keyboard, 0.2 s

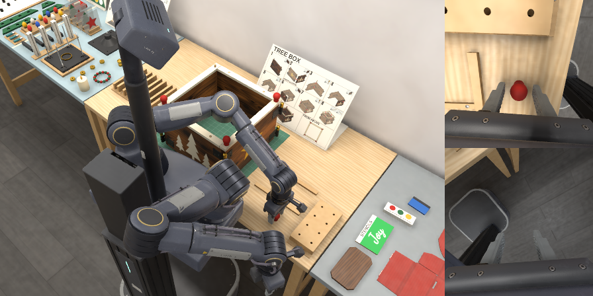R 130 1148 454, 0 100 0, 41 0 -91, 49. L 207 1290 761, 0 100 0, -70 0 -72, 47. Base. Camera 1313, 1 77 64, 100 -1 0

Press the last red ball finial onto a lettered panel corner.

L> d1 f1 x40
